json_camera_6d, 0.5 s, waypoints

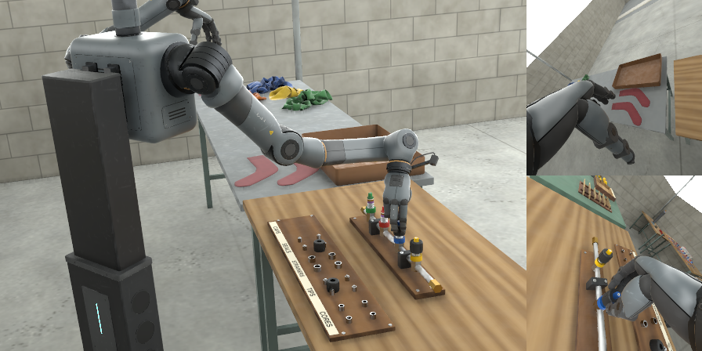R 368 131 1757, 6 94 33, -35 33 -88, 25, tips 11 24 124, 25 64 124, 6 68 124, -14 43 57. L -193 -430 2167, 7 94 34, -61 30 -73, 96, tips 17 13 122, 29 -106 123, 6 -107 125, -18 -107 121. Base. Camera 841, -7 -94 -34
{"right": {"position": [0.368, 0.131, 1.757], "rotation": [0.933, 0.058, -0.354, -0.353, 0.327, -0.877], "gripper": 0.025, "thumb": [0.011, 0.024, 0.124], "index": [0.025, 0.064, 0.124], "middle": [0.006, 0.068, 0.124], "ring": [-0.014, 0.043, 0.057]}, "left": {"position": [-0.193, -0.430, 2.167], "rotation": [0.789, 0.156, -0.595, -0.611, 0.305, -0.730], "gripper": 0.096, "thumb": [0.017, 0.013, 0.122], "index": [0.029, -0.106, 0.123], "middle": [0.006, -0.107, 0.125], "ring": [-0.018, -0.107, 0.121]}, "base": [0.000, 0.000, 0.000]}

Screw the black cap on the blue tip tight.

{"right": {"position": [0.365, 0.131, 1.758], "rotation": [0.933, 0.063, -0.354, -0.354, 0.330, -0.875], "gripper": 0.042, "thumb": [0.015, 0.017, 0.123], "index": [0.026, 0.077, 0.124], "middle": [0.006, 0.075, 0.124], "ring": [-0.014, 0.042, 0.061]}, "left": {"position": [-0.194, -0.430, 2.167], "rotation": [0.788, 0.154, -0.596, -0.611, 0.305, -0.730], "gripper": 0.096, "thumb": [0.017, 0.013, 0.122], "index": [0.029, -0.106, 0.123], "middle": [0.006, -0.107, 0.125], "ring": [-0.018, -0.107, 0.121]}, "base": [0.000, 0.000, 0.001]}
